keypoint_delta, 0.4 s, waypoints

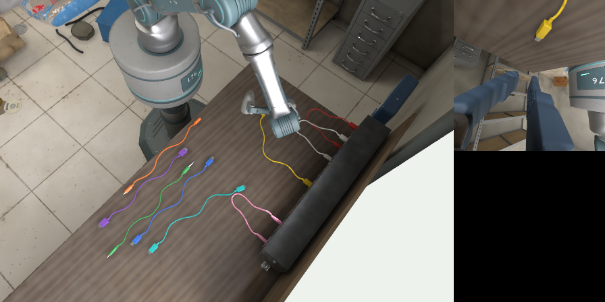R 171 962 630, -4 59 80, -99 -13 5, 21. Base. Camera 1067, 1 92 38, 100 -1 0

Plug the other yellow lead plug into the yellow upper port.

R454587463549479501552479519 B500500500
